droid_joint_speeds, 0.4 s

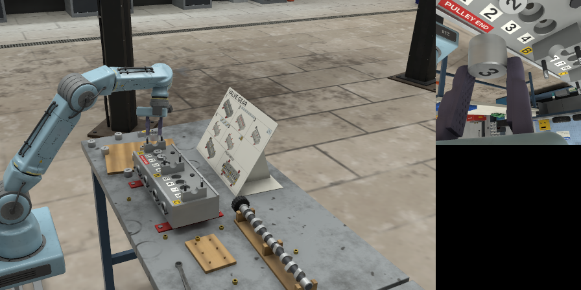R joints 0 32 22 71 -66 120 101, 577 58 211, -19 -33 -93, 87 -50 -1, 32. Torso joints 437. Base. Camera 71 -1447 922, 40 81 -43, 90 -44 1

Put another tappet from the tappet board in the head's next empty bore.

[0.32, 0.11, 0.08, 0.22, 0.13, -0.51, 0.17, 0.99, 0.000, 0.000, 0.000, 0.000]
